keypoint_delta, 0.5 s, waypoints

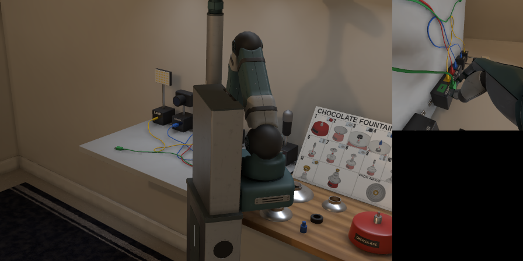R 129 844 2097, 41 65 64, -82 -4 57, 7, tips 16 30 124, 16 59 125, 7 45 63. Base. Camera 946, 0 37 93, 100 -1 0

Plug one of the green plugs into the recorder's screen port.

R491557557492504500504504493t502520494i503483493m500500500 B500500500
